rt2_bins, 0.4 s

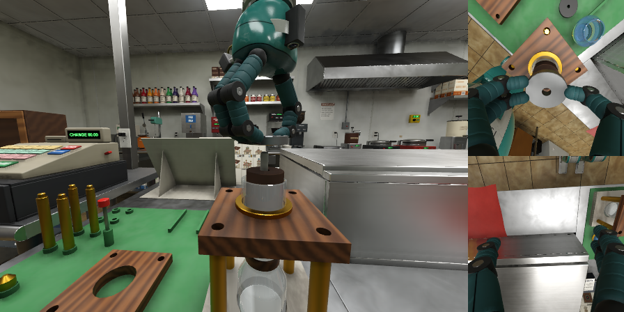R 377 -321 360, 0 0 -100, 0 100 0, 126, tips 0 -75 146, 12 74 147, -12 74 147. L 402 -15 266, 0 0 -100, 70 -71 0, 44, tips 0 32 130, 12 -29 130, -12 -29 130. Base. Head 5 7. Camera 200 8 276, 99 8 -13, 8 -100 0

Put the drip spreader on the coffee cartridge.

0 128 128 128 128 128 128 0 128 128 128 128 128 128 128 128 128 128 130 120 129 131 128 196 128 128 128 128 128 128 128 128 128 128 128 128 128 128
